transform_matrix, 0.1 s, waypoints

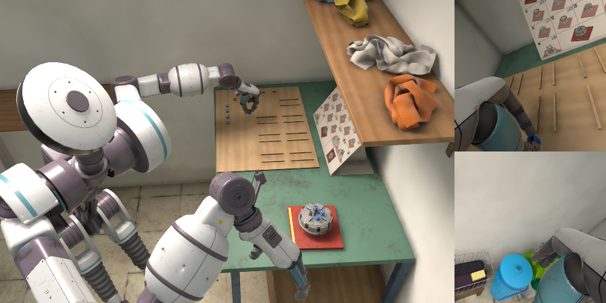R 687 100 460, 0 0 -100, 100 0 0, 119, tips 21 -14 152, 30 130 154, 6 130 155. L -52 899 93, -2 -2 -100, -35 -94 2, 2, tips 21 -42 153, 24 -73 155, 9 -56 79. Base. Camera 959 -335 1351, -50 52 -69, 75 66 -4
right matrix: -0.002 1.000 0.001 0.687 1.000 0.002 0.005 0.100 0.005 0.001 -1.000 0.460; gripper: 0.119; thumb: 0.021 -0.014 0.152; index: 0.030 0.130 0.154; middle: 0.006 0.130 0.155
left matrix: 0.936 -0.350 -0.023 -0.052 -0.351 -0.936 -0.016 0.899 -0.016 0.023 -1.000 0.093; gripper: 0.002; thumb: 0.021 -0.042 0.153; index: 0.024 -0.073 0.155; middle: 0.009 -0.056 0.079
base: 0.000 0.000 0.000

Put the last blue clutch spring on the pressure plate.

right matrix: 0.000 1.000 0.000 0.686 1.000 0.000 0.001 0.100 0.001 0.000 -1.000 0.459
left matrix: 0.913 -0.406 -0.027 0.018 -0.407 -0.913 -0.039 0.859 -0.009 0.046 -0.999 0.101; gripper: 0.000; thumb: 0.022 -0.051 0.150; index: 0.026 -0.062 0.152
